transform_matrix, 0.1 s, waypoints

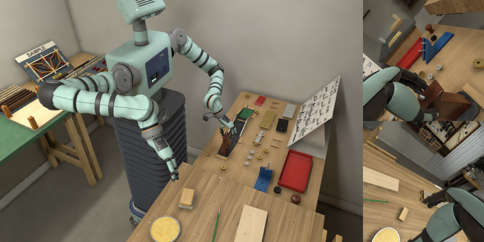R 397 -467 420, 0 0 -100, 87 -50 0, 81, tips 13 -10 103, 18 89 104, 3 90 105. L 402 77 112, -1 -1 -100, -100 1 1, 30, tips 13 -17 104, 20 -60 105, 5 -60 105. Base. Camera 742 -937 1081, -40 66 -63, 87 48 -5
right matrix: 0.497 0.868 0.003 0.397 0.868 -0.497 0.005 -0.467 0.006 0.000 -1.000 0.420; gripper: 0.081; thumb: 0.013 -0.010 0.103; index: 0.018 0.089 0.104; middle: 0.003 0.090 0.105
left matrix: -0.010 -1.000 -0.008 0.402 -1.000 0.010 -0.006 0.077 0.006 0.008 -1.000 0.112; gripper: 0.030; thumb: 0.013 -0.017 0.104; index: 0.020 -0.060 0.105; middle: 0.005 -0.060 0.105
base: 0.000 0.000 0.000

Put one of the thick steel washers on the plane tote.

left matrix: -0.009 -1.000 -0.006 0.402 -1.000 0.010 -0.008 0.077 0.008 0.006 -1.000 0.112; gripper: 0.033; thumb: 0.013 -0.016 0.104; index: 0.020 -0.062 0.105; middle: 0.005 -0.062 0.105
base: 0.000 -0.001 0.000
